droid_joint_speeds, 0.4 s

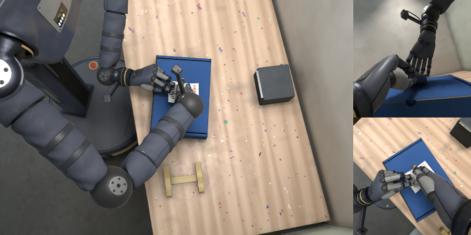R joints 68 34 -102 93 91 -59 25, 380 -81 129, -70 -7 -71, 55 59 -59, 30, tips 56 104 74, 27 144 96, 6 154 101, -17 146 97, -40 125 83. L joints 16 6 -97 71 -81 -97 137, 387 -47 102, 90 -18 -41, -44 -32 -84, 0, tips 15 -41 123, 23 -52 125, 6 -57 123, -10 -43 56, -22 -42 51. Torso joints 860. Base. Camera 472 -384 1266, -4 21 -98, 98 20 1

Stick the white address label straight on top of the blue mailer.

[0.04, 0.06, 0.03, 0.04, 0.03, -0.04, -0.02, 0.69, 0.000, 0.000, 0.000, 0.000, 0.000, 0.000, -0.002, -0.002, 0.002, -0.001, -0.003, 0.004, 0.000, 0.000, 0.000, 0.00, 0.00, 0.00, 0.02, 0.00, 0.00, -0.02, 1.00, 0.000, 0.000, 0.000, 0.000, 0.000, 0.000, 0.000, 0.000, 0.000, 0.000, 0.000, 0.000, 0.000, 0.000, 0.000, 0.000, 0.000, 0.000, 0.000]
